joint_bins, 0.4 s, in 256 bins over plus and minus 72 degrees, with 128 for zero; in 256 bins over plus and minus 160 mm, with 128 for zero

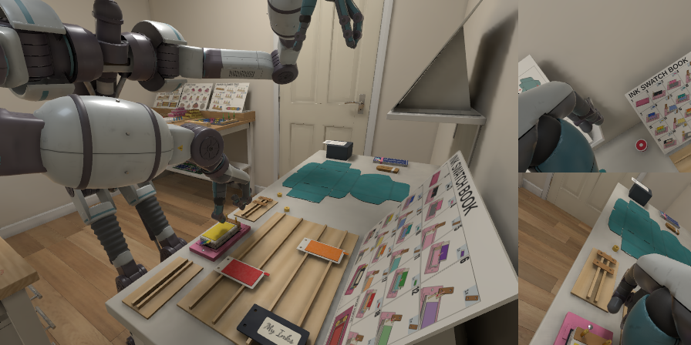R joints 98 44 -101 121 73 -43 -6, 512 13 60, 0 -3 -100, 9 100 -3, 40, tips 20 14 143, 23 96 141, 8 54 93. L joints 103 53 -46 118 68 -105 51, 660 239 496, 0 0 -100, -100 0 0, 119, tips 22 14 152, 30 -130 154, 6 -130 154. Torso joints 482. Base. Camera 906 -454 412, -51 78 -36, 84 54 -2

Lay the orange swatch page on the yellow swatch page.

131 122 131 111 149 127 106 74 129 132 125 128 128 128 128 128 128 128 128 128 128 128 128 128 255 128 128 128 128 128 128 128 128 128 128 128 128 128
